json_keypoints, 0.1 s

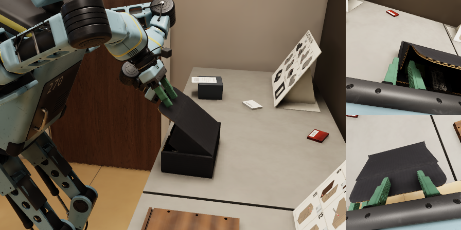R 487 -19 211, 57 -1 -82, -1 -100 0, 60. L 492 115 137, 88 2 -48, 3 -100 2, 22. Base. Camera 719 -1086 669, -19 89 -43, 98 21 1
{"right": {"points": [418.3, -18.5, 309.3, 487.5, 20.6, 210.9, 487.0, -59.2, 211.2]}, "left": {"points": [387.0, 113.5, 194.9, 492.9, 94.6, 137.8, 491.7, 136.3, 137.0]}, "base": [0.0, 0.0, 0.000]}

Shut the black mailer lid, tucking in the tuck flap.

{"right": {"points": [419.2, -18.5, 309.6, 486.6, 20.6, 210.0, 486.2, -59.2, 210.3]}, "left": {"points": [379.4, 136.4, 203.9, 486.9, 132.4, 146.8, 479.9, 173.5, 146.0]}}
